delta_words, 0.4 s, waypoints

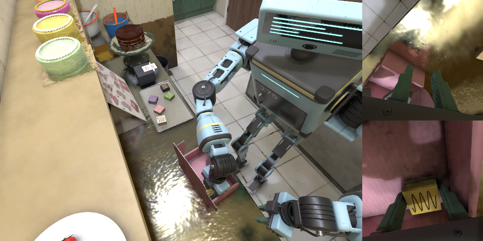R 73 839 263, -18 98 -11, 54 1 -84, 52. L 226 712 140, -33 93 18, -49 0 -87, 30. Base. Camera 1682, -5 79 61, 100 6 0

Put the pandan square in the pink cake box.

R right 3 up 67 away 10 tipaway 0 L right 0 tipaway 0 B500500500
